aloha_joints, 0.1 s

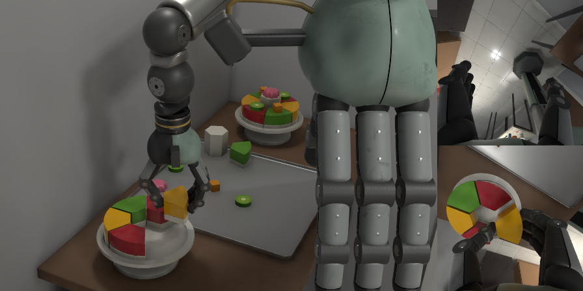R joints 82 35 -106 85 -71 -3 -42, 537 -223 133, -5 -2 -100, -100 -5 5, 41, tips 0 -31 145, 23 25 146, 0 27 146, -23 24 146. L joints -10 137 23 116 -71 43 -132, 430 359 515, 0 0 -100, 0 -100 0, 126, tips 0 76 145, 23 -74 147, 0 -74 147, -23 -74 147. Torso joints 862. Base. Camera 542 699 741, -7 -88 -47, -100 6 4
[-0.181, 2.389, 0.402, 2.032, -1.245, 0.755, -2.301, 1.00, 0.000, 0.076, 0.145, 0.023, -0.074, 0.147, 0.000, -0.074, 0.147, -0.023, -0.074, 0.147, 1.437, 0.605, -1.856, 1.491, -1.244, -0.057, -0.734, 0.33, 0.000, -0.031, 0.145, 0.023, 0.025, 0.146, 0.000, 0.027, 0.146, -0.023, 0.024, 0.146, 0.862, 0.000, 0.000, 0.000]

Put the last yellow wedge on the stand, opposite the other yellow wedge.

[-0.180, 2.388, 0.402, 2.032, -1.245, 0.756, -2.301, 1.00, 0.000, 0.076, 0.145, 0.023, -0.074, 0.147, 0.000, -0.074, 0.147, -0.023, -0.074, 0.147, 1.420, 0.563, -1.874, 1.433, -1.251, -0.053, -0.752, 0.21, 0.000, -0.029, 0.145, 0.023, 0.024, 0.146, 0.000, 0.026, 0.146, -0.023, 0.023, 0.145, 0.862, 0.000, 0.000, 0.000]
